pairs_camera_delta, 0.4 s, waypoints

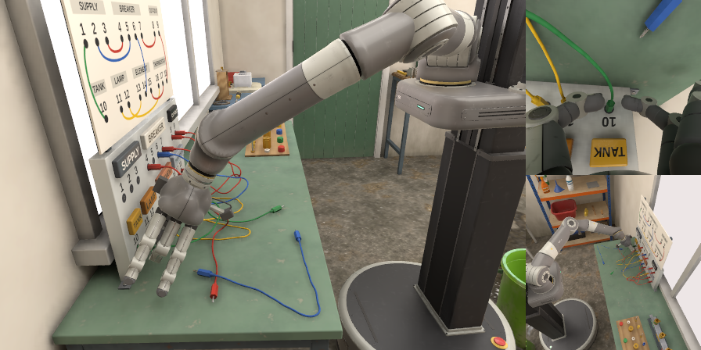R -220 154 721, -51 81 28, 9 37 -92, 23, tips 0 -25 158, 30 121 161, 0 22 160, -30 125 157. Camera 479, -4 -91 -41

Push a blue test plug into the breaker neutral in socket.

position x=+27 y=-42 z=-22 rotation rx=+0.1 ry=-0.1 rz=-0.2 grip=-1 thumb thumb_x=+0 thumb_y=+1 thumb_z=+0 index index_x=+0 index_y=+6 index_z=-5 middle middle_x=+0 middle_y=+0 middle_z=+0 ring ring_x=+0 ring_y=-1 ring_z=+1
